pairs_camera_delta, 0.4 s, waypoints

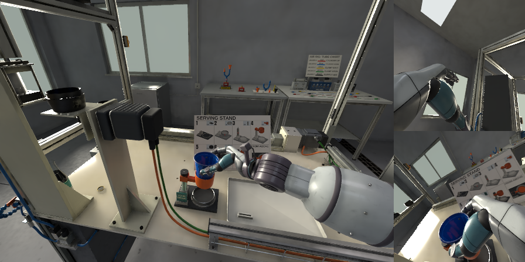R 42 126 635, -85 34 41, 27 -40 88, 72, tips 21 7 153, 30 101 155, 6 99 154. L -583 -227 72, -10 -21 97, 67 70 22, 119, tips 21 14 152, 30 -130 154, 6 -130 154. Base. Head 10 27. Camera 600, 0 -89 -45

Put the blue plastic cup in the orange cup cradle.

R: position x=+0 y=+5 z=+2 grip=-14 thumb thumb_x=+0 thumb_y=+11 thumb_z=+0 index index_x=+0 index_y=-5 index_z=-1 middle middle_x=+0 middle_y=-5 middle_z=-1 | L: position x=+0 y=-1 z=+0 rotation rx=-0.2 ry=+0.0 rz=-0.3 thumb thumb_x=+0 thumb_y=+0 thumb_z=+0 index index_x=+0 index_y=+0 index_z=+0 middle middle_x=+0 middle_y=+0 middle_z=+0 | base forward=+0 left=+0 turn_left=+0.0
